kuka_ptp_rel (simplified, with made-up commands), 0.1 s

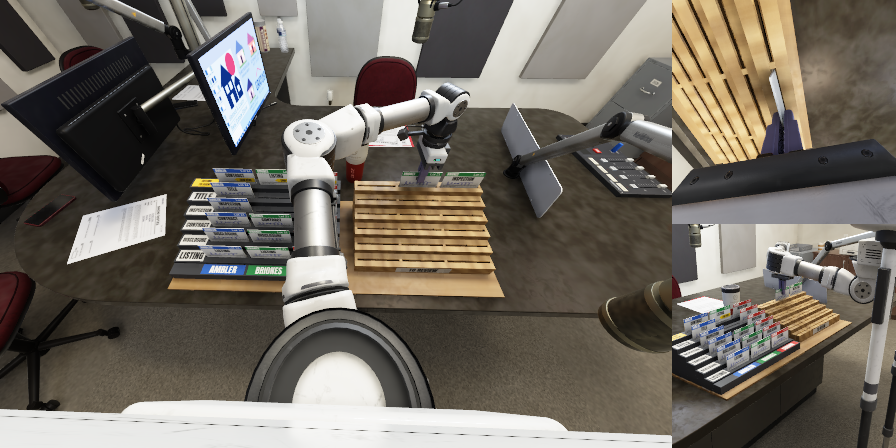R joints -15 100 93 78 80 89 27, 790 -244 172, 0 0 -100, 100 1 0, 4. Torso joints 609. Base. Head 2 52. Camera 245 2 633, 61 2 -79, 3 -100 0

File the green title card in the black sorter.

GRIP(0.2)
